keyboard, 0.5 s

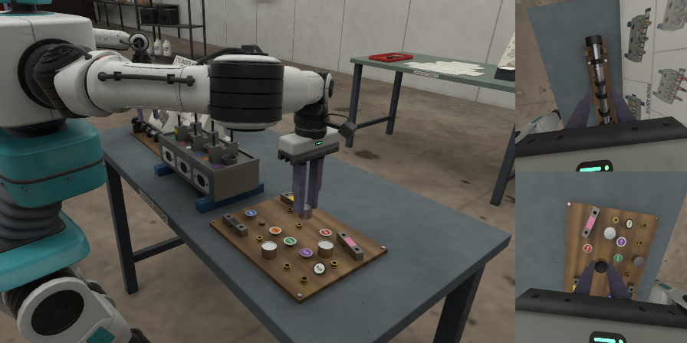R 109 424 723, 1 100 0, -80 0 -60, 30. L -389 419 1329, 0 100 0, 80 0 60, 45. Base. Camera 504, 0 43 90, 100 -1 0

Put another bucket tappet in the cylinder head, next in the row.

R> a66 r61 w71 x30
